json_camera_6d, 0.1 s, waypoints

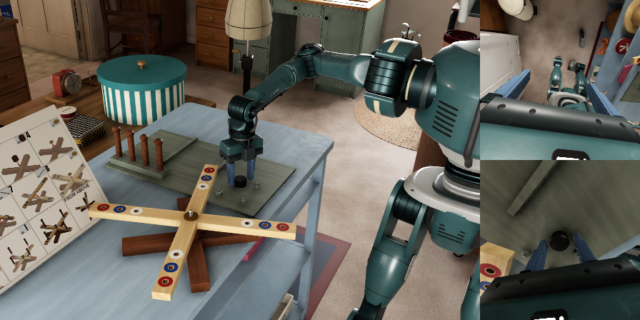R 2 50 1363, -2 87 49, 85 -24 46, 50. L 512 -28 751, -2 87 50, -82 -30 49, 110. Base. Camera 1604, 2 -87 -50
{"right": {"position": [0.002, 0.050, 1.363], "rotation": [-0.521, -0.430, 0.737, 0.853, -0.242, 0.463], "gripper": 0.050}, "left": {"position": [0.512, -0.028, 0.751], "rotation": [-0.573, 0.398, -0.716, -0.819, -0.303, 0.487], "gripper": 0.110}, "base": [0.000, 0.000, 0.000]}

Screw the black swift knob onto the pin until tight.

{"right": {"position": [0.002, 0.052, 1.364], "rotation": [-0.522, -0.430, 0.737, 0.853, -0.241, 0.463], "gripper": 0.050}, "left": {"position": [0.512, -0.028, 0.751], "rotation": [-0.573, 0.398, -0.716, -0.819, -0.303, 0.487], "gripper": 0.110}, "base": [0.000, 0.000, 0.000]}
